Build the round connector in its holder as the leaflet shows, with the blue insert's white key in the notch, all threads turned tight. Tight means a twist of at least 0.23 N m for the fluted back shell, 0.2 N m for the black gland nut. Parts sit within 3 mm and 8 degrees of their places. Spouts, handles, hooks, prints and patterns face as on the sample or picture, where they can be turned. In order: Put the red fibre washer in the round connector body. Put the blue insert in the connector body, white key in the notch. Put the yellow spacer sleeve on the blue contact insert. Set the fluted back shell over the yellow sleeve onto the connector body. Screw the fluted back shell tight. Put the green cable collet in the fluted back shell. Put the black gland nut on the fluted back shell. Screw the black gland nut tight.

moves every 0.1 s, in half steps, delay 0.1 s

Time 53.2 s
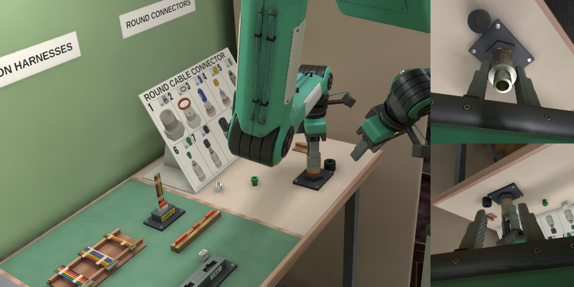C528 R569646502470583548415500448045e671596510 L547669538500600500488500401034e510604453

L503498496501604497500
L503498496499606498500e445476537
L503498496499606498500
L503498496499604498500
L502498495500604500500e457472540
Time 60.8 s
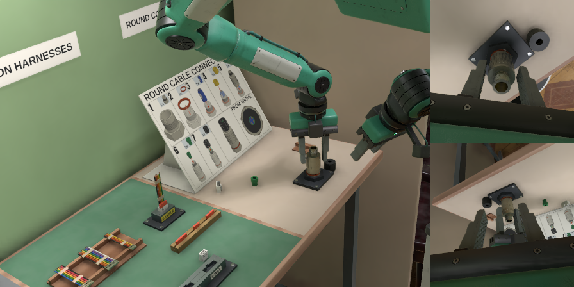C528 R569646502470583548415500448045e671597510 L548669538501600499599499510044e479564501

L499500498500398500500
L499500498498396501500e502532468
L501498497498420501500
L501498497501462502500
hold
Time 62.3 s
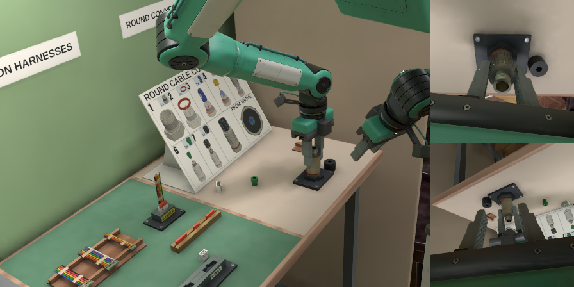C528 R569646502470583548415500448045e671596510 L548669538500600499578500562034e478570495

L502498499502590499500
L502498499502590499500e506464535
L502498499502592499500
L502498499502582499500
L502498499502562499500
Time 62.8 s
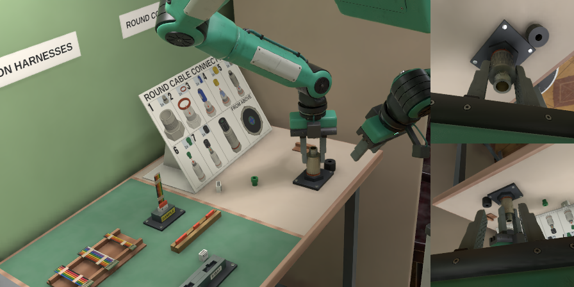C528 R569646502471583548415500448045e671597510 L547669538500600499598499481034e480561504

L502498499502540499500
L502496499502518499500
hold
hold
hold
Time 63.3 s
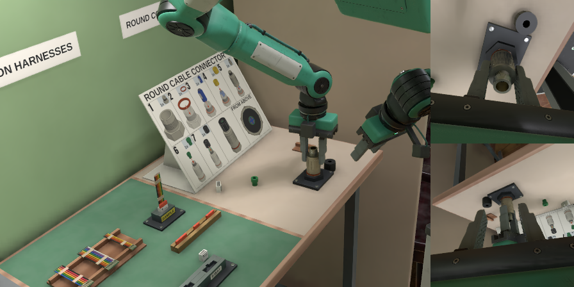C528 R569646502470583548415500448045e671597510 L548669537500600499587500450034e481558507

L502498499502500499510
hold
hold
hold
L498498496500476500500
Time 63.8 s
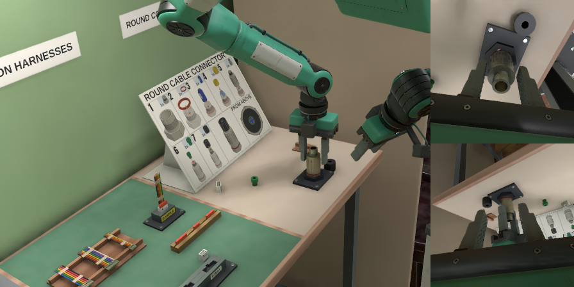C528 R569646502470583548415500448045e671597510 L548669538500600500587500450044e481558507

L498498496498434501500
L498500496497406499500
L498500496500398500500
L499498498500398500500e494532470
L499498498500398500500
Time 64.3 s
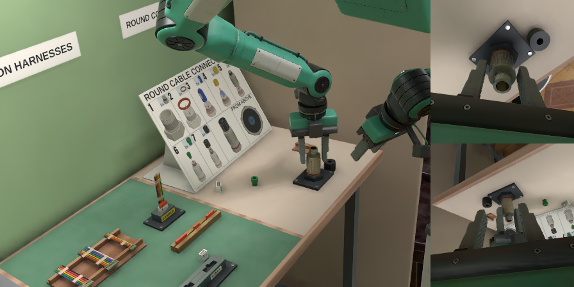C528 R569646502470583548415500448045e671597510 L548669538501600499600500510044e479564501

L502500499500398500500
L501500497500396500500
L498498496500420500500
L498498496500462500500
hold
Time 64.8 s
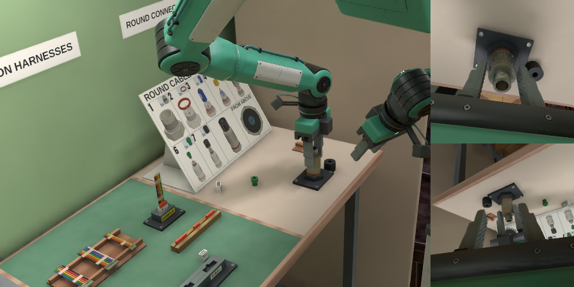C528 R569646502470583548415500448045e671597510 L548669538501600499553500585044e478573491

L502500499
L502500499500502500483
hold
hold
hold
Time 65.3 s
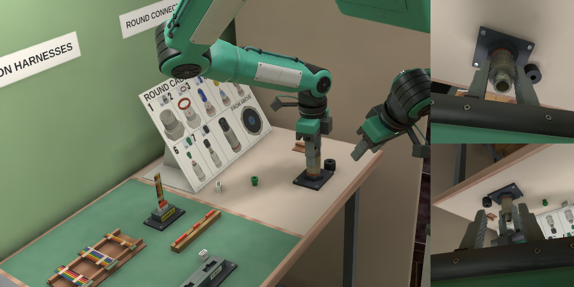C528 R569646502470583548415500448045e671597510 L548669538501600499550500587034e478574491

L501498497500520500500
L501498497501558502492e500474527
L501498497501584502500
L501498497500590500500
L501498497500590500500
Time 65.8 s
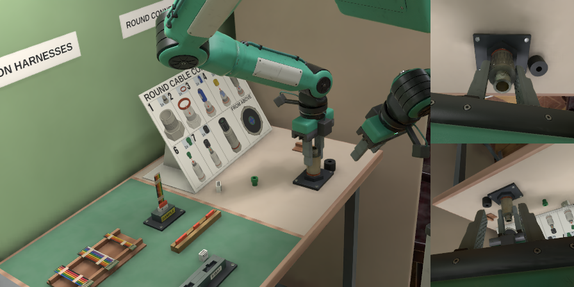C528 R569646502471583548415500448045e671596510 L548669538500600500578500562034e478569495

L501498497502590499500
L502498499502590499500
L502498499502592499500
L502498499502582499500
L502498499502562499500e507474523
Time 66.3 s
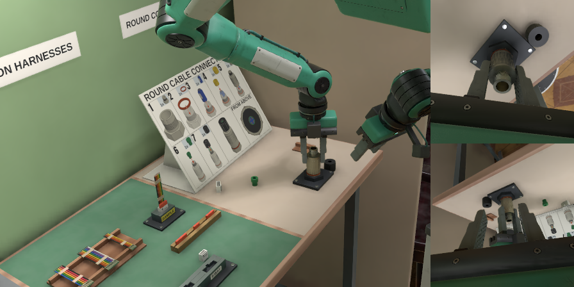C528 R569646502471583548415500448045e671596510 L548669537500600499598499481034e479561503

L502498499502540499500
L502498499502518499500
hold
hold
L502498499502500499510
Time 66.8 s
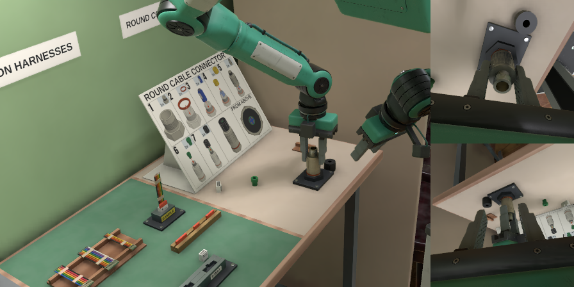C528 R569646502470583548415500448045e671597510 L548669537500600499587499450034e481557507

hold
hold
L499498498
L499498498500476500500
L499498498500434500500
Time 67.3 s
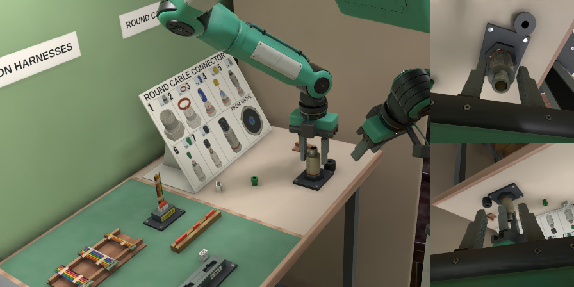C528 R569646502470583548415500448045e671597510 L548669538500600500586499450044e481558507

L498500496500406500500
L498500496498398501500
L499498498500398500500
L499498498500398500500e494530470
L501500497500398500500
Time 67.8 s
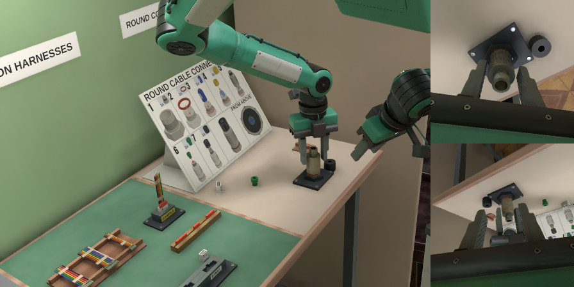C528 R569646502470583548415500448045e671597510 L548669538500600499596500529044e478566499

L499500498500398500500
L499498498500422500500
L501498497500464500500
hold
L499500498500500500500
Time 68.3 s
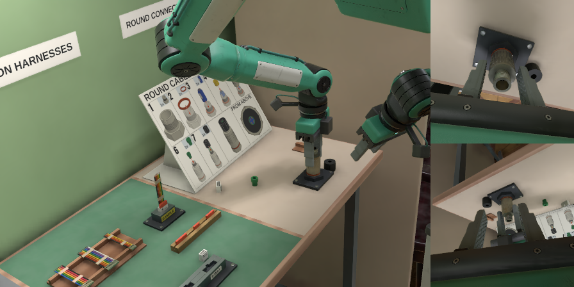C528 R569646502470583548415500448045e671597510 L548669538501600499551500586044e478573491

L499498498500500500483
hold
hold
hold
L501498497500522500500
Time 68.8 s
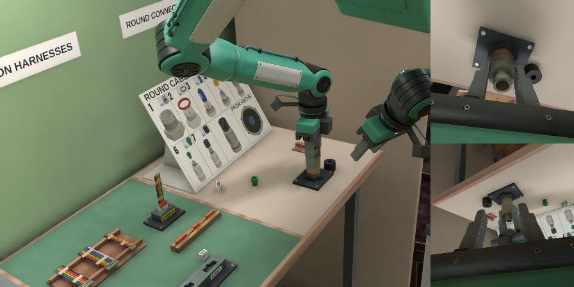C528 R569646502470583548415500448045e671597510 L548669538501600499551500586034e478573491

L501498497500558500492
L502498499502582499500
L502498499502590499500e502464535
L502498499502592499500
L502498499502590499500
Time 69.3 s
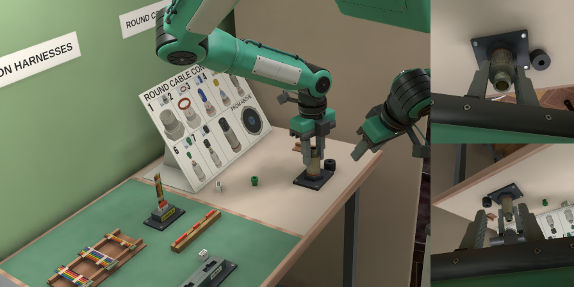C528 R569646502471583548415500448045e671596510 L548669538501600499588500547034e478568497

L502498499502590499500
L502498499502592499500
L502498499502582499500
L502498499502562499500
L502498499502540499500
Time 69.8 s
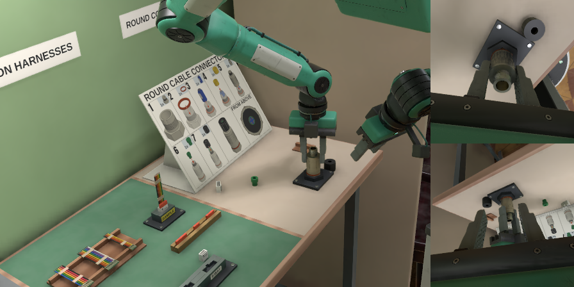C528 R569646502471583548415500448045e671596510 L547669537500600499594500465034e480559505

hold
hold
hold
L502498499501500497510
hold
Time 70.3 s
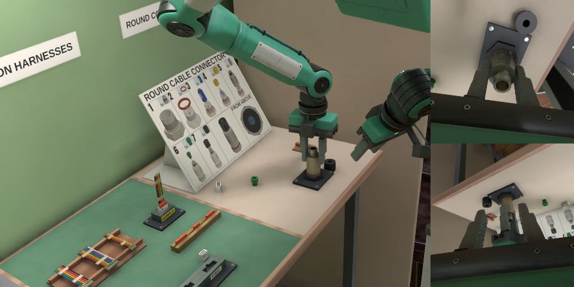C528 R569646502471583548415500448045e671596510 L547669537500600499586500449034e481558507

L502498499502500499500
hold
L499498498500476500500
L499498498500434500500e492518484
L498500496500406500500
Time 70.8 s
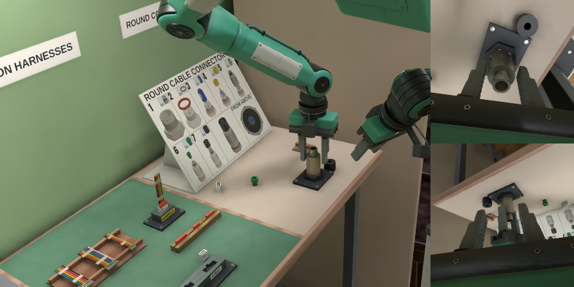C528 R569646502470583548415500448045e671596510 L548669538500600499592499462044e480559506

L498500496500398500500
L499498498500396500500
L501500497500396500500e495532469
L501500497500398500500
L499498498498398501500
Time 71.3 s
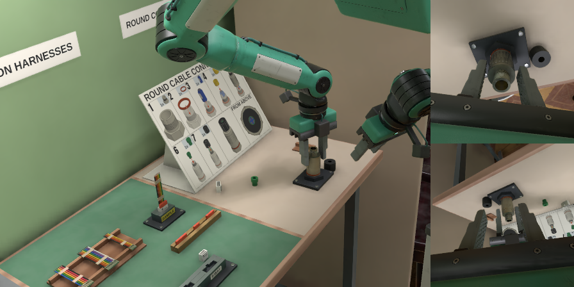C528 R569646502470583548415500448045e671597510 L548669538501600500584500555044e478568497

L498498496498420501500
L501500497500462500500
hold
L499498498
L499498498500500500483
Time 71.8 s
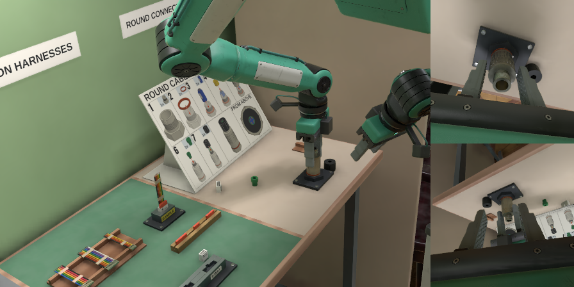C528 R569646502470583548415500448045e671597510 L548669538501600499550500587044e478573492

hold
hold
hold
L501498497502522499492
L501498497502558499500
L502498499500582500500
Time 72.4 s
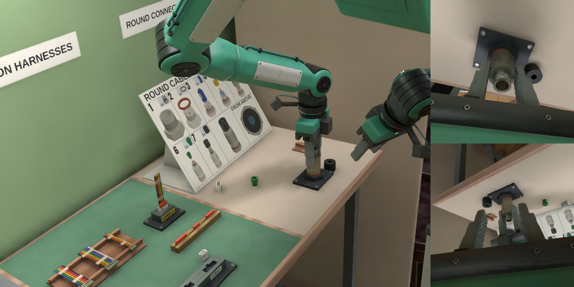C528 R569646502470583548415500448045e671597510 L548669538501600499556500583034e478573492

L502498499500590500500e505464536
L502498499502592499500
L502498499502590499500
L502498499502590499500
L502498499504592498500
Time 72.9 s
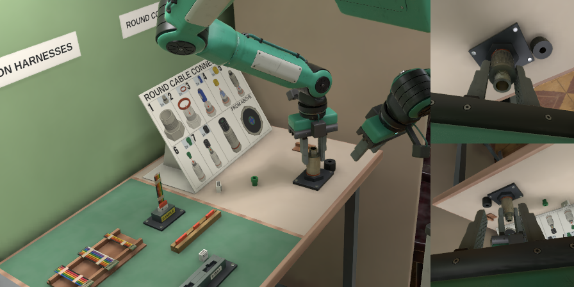C528 R569646502471583548415500448045e671596510 L547669538500600499599500515034e479564501

L502498499504582498500
L502498499502564499500
L502498499502544499500
L502498499502526499500
hold
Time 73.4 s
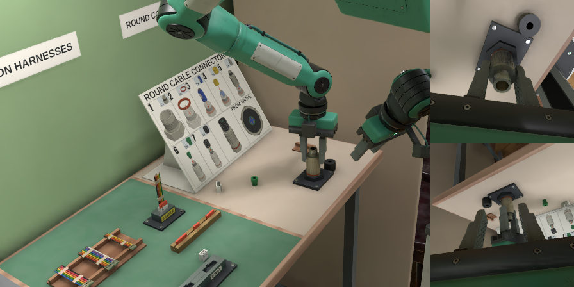C528 R569646502470583548415500448045e671596510 L547669538500600499590500456034e481559506

hold
L502498499501512497511
hold
hold
hold
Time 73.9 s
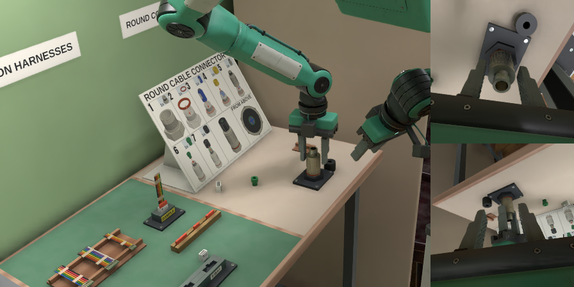C528 R569646502470583548415500448045e671596510 L548669538501600499588499452045e481558506

hold
L498490496
L499480498e496482509
L499468498
L501460497500498500488
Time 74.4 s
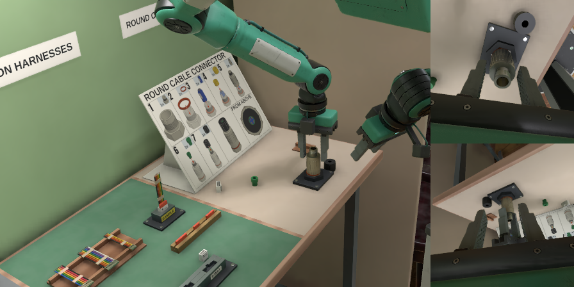C528 R569646502471583548415500448045e671596510 L548666538501600499587499450045e480556507

L499456498500484500500
L496456497500472500500
L487464497500466500500
L474476497498464501500
L460490496500464500500
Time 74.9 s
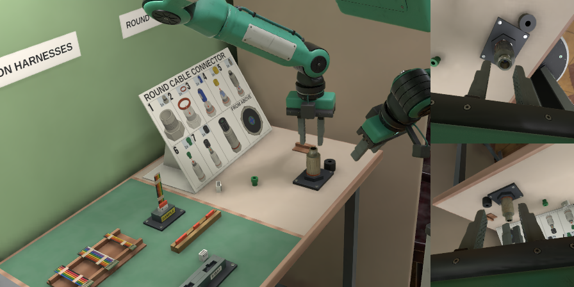C528 R569646502470583548415500448045e671596510 L546656538501600500595499469033e474551507

L446500496500466500500
L437508496500466500500
L430514495500464500500
L428520494500464500500
L428522496500466500500
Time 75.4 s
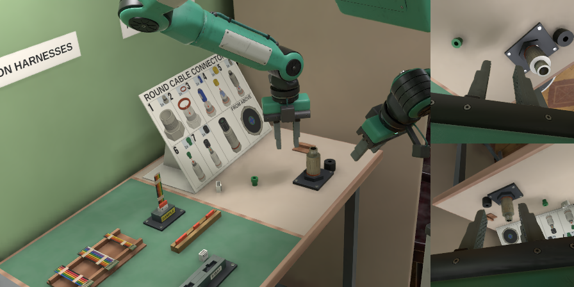C528 R569646502470583548415500448045e671596510 L529658537501600499600499503033e463552498

L433524496500466500500
L439526495500466500500
L451526496501466502500
L461526497499464503500e493512481
L474526497498464501500e500516487
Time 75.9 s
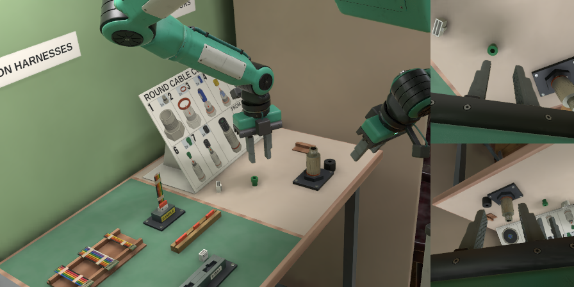C528 R569646502471583548415500448045e671596510 L513665537501600500593500536033e456555488

L483524497500466500500e503520487
L492520497500466500500
L499514498500468500500
L502506499501480502500
hold
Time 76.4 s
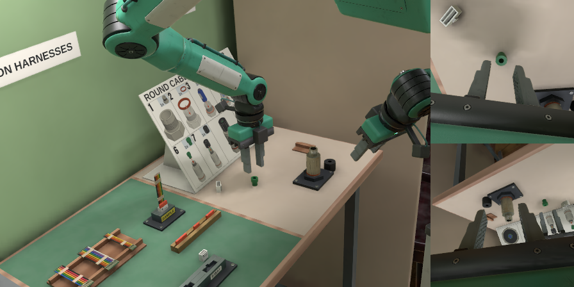C528 R569646502471583548415500448045e671597510 L510671537501600499578500563033e456559485

hold
hold
L499510498
L498522496
L500528496
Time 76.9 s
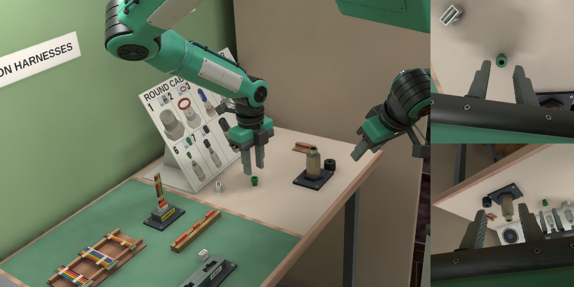C528 R569646502471583548415500448045e671597510 L510672536500600499577500564033e457560485

L501526497
L502520499
L500512500
L501506497
L501502497
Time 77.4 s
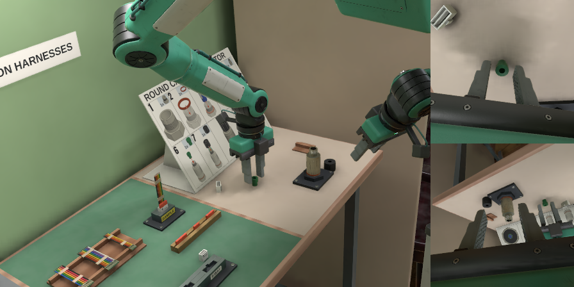C528 R569646502471583548415500448045e671597510 L509678536500600499577500564033e460564485

hold
hold
L501500497500500500482
hold
hold
hold
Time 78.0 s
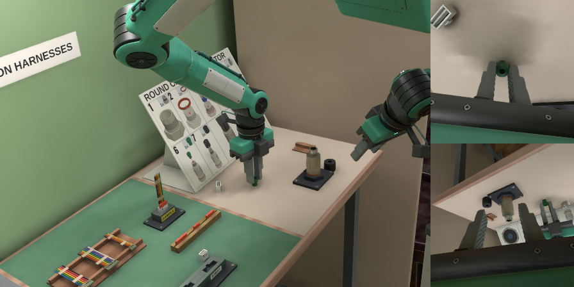C528 R569646502471583548415500448045e671597510 L510679536500600499577500564018e460565484

L502496499
L500484500
L502468499502496499500
L506450499502484499500
L518436500500472500500
L538430501498466501500e491480509
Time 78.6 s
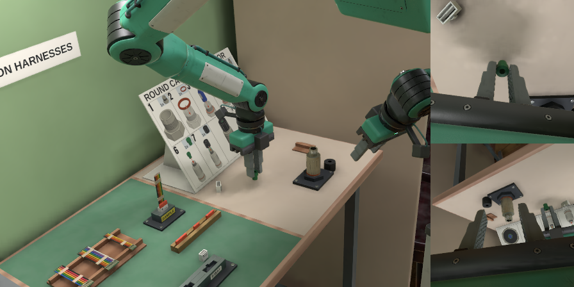C528 R569646502471583548415500448045e671597510 L510672536501600500574500568018e457562483

L561430501497464499500e502486517
L578434503499464498500e515498521
L584444502500464500500e528508524
L586454501500464500500e536514527
L586462501500464500500
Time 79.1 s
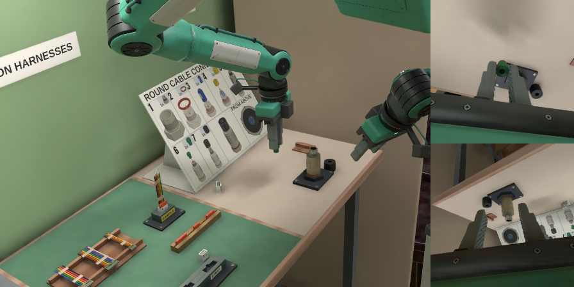C528 R569646502471583548415500448045e671596510 L527654537500600500547500588018e459560487

L579470501500466500500
L567482500500466500500
L547504499499464498500
L529518499500464500500
L514524497500466500500
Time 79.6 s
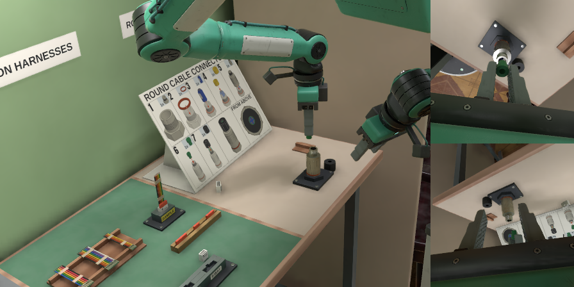C528 R569646502470583548415500448045e671597510 L546649538501600499515501599018e469566492

L504520498500468500500
L499510498500480500500
hold
L499500498
hold
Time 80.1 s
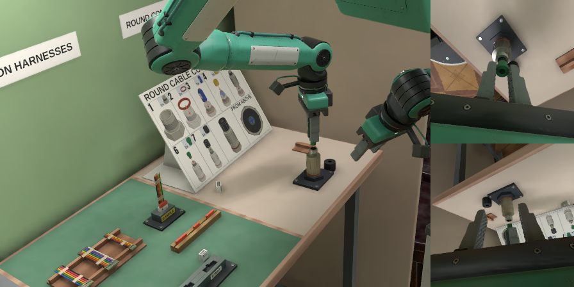C528 R569646502470583548415500448045e671597510 L547653538500600499492501600018e473571490

L501500497500502500500
L501504497500514500500
L501508497502530499500
L501508497502536499500
L499506498500530500500
L499504498500506500500
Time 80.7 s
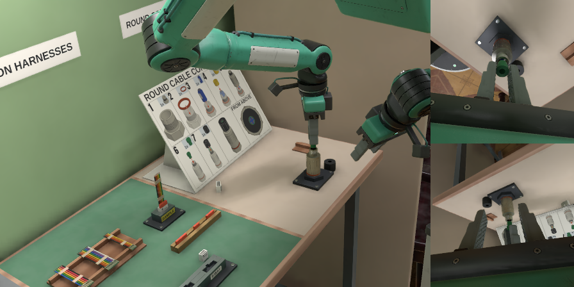C528 R569646502470583548415500448045e671597510 L547655538501600500511500599018e473570491

L501502497500478500500
L501502497500464500500e503510492
L499500498500464500500
L499500498500464500500
L501500497500464500500
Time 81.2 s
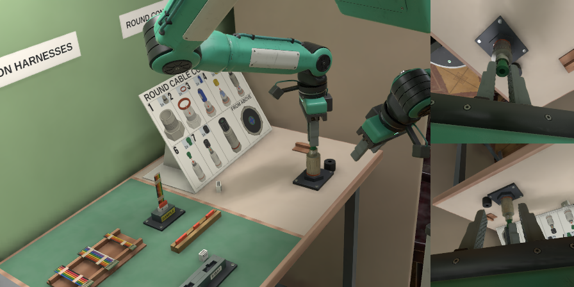C528 R569646502470583548415500448045e671597510 L547656538501600499495501600018e473571490

L501500497500464500500
L499500498500464500500
L499502498500472500500
L501502497500482500500
hold
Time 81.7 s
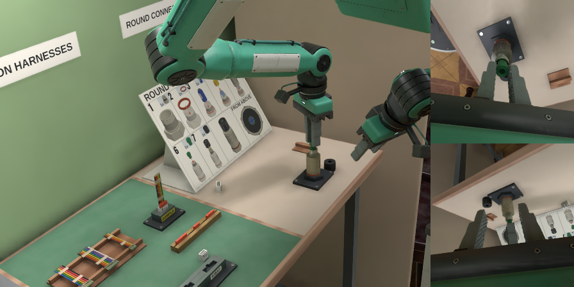C528 R569646502470583548415500448045e671597510 L547656538501600499463501593018e474575486

L499498498501498502500
hold
L499498498500500500500
L499500498
L501504497
